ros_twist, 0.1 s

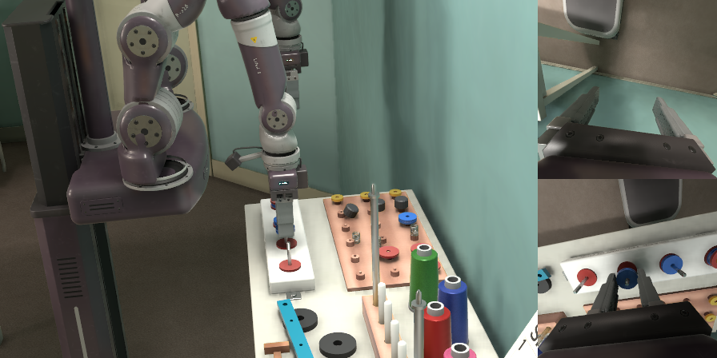R 286 -219 52, -1 0 -100, 2 100 0, 35. L 357 315 121, 0 0 -100, 0 100 0, 94. Base. Camera 198 -1622 776, 4 91 -41, 99 -8 -7

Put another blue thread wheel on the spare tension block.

right_twist: {linear: {x: 0.002, y: 0.002, z: -0.071}, angular: {x: 0.00, y: 0.00, z: 0.00}}
right_gripper: {position: 0.031}
left_twist: {linear: {x: 0.000, y: 0.000, z: 0.000}, angular: {x: 0.00, y: 0.00, z: 0.00}}
left_gripper: {position: 0.094}
cmd_vel: {linear: {x: 0.000, y: 0.000}, angular: {z: 0.00}}
